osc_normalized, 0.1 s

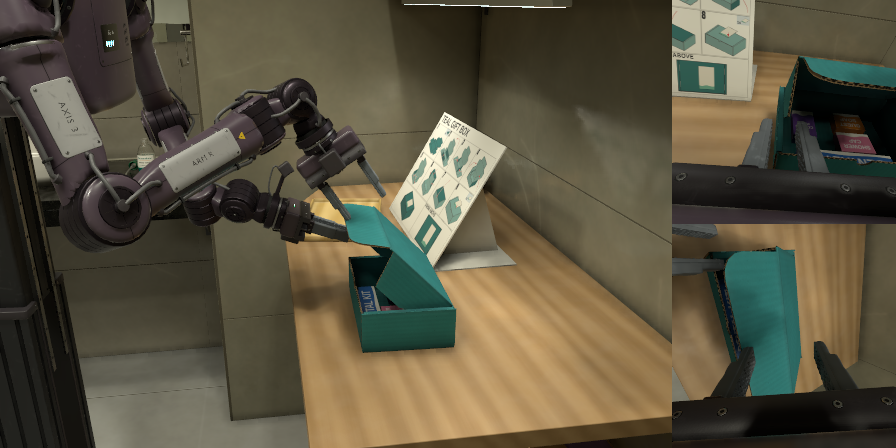R 524 -16 226, 54 2 -84, 84 3 54, 62. L 491 95 126, 94 2 -35, 3 -100 4, 24. Base. Camera 465 -1031 556, 1 94 -34, 100 -2 -3

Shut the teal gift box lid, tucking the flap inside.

[-0.001, 0.002, 0.001, 0.000, 0.000, 0.000, -0.12, 0.003, 0.077, 0.015, -0.042, 0.093, -0.023, -0.10, 0.000, 0.000, 0.000]
